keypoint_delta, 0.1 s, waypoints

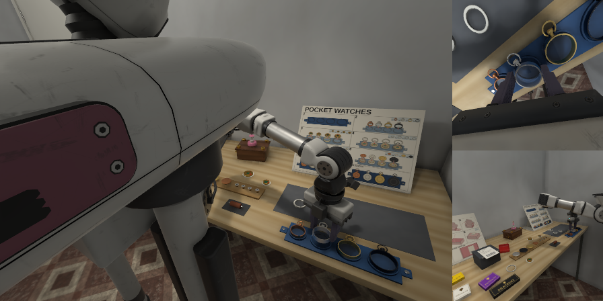R 222 498 425, 0 100 0, 58 0 -82, 48. Base. Camera 548, -5 45 89, 99 11 0

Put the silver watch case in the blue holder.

R500511500507499499494499502 B500500500
